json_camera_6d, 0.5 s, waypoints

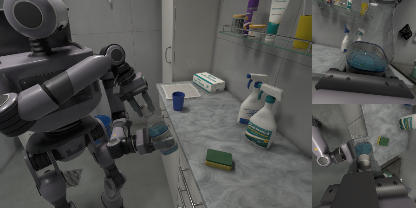R -35 20 607, 44 77 45, 89 -42 -16, 36. L 48 115 666, 96 -27 -2, 10 45 -89, 73. Camera 1398, -3 -87 -49
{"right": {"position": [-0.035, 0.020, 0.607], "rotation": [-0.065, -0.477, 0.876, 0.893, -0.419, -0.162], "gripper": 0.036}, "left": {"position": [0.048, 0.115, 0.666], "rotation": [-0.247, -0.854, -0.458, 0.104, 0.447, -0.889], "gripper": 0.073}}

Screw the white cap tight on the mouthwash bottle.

{"right": {"position": [-0.035, 0.021, 0.607], "rotation": [0.003, -0.510, 0.860, 0.894, -0.383, -0.231], "gripper": 0.026}, "left": {"position": [0.047, 0.113, 0.665], "rotation": [-0.246, -0.858, -0.452, 0.103, 0.440, -0.892], "gripper": 0.071}}
